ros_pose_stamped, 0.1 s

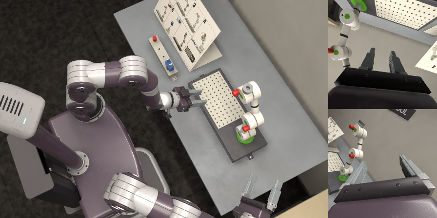R 494 -360 448, 77 64 8, 37 -54 75, 94. L 490 60 255, 87 -15 -46, 9 98 -16, 42. Base. Camera 171 -395 1619, 11 33 -94, 90 -44 -5
right_pose: {position: {x: 0.4935, y: -0.3595, z: 0.4483}, orientation: {x: 0.484, y: 0.475, z: 0.732, w: 0.061}}
right_gripper: {position: 0.0940}
left_pose: {position: {x: 0.4902, y: 0.0598, z: 0.2551}, orientation: {x: -0.004, y: 0.855, z: -0.092, w: 0.511}}
left_gripper: {position: 0.0419}
base: {forward: 0.0000, left: 0.0000, turn_left: 0.000}

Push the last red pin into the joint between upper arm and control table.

right_pose: {position: {x: 0.4936, y: -0.3594, z: 0.4484}, orientation: {x: 0.485, y: 0.475, z: 0.732, w: 0.062}}
left_pose: {position: {x: 0.4895, y: 0.1132, z: 0.2416}, orientation: {x: -0.004, y: 0.884, z: -0.058, w: 0.464}}
base: {forward: 0.0000, left: -0.0001, turn_left: 0.000}
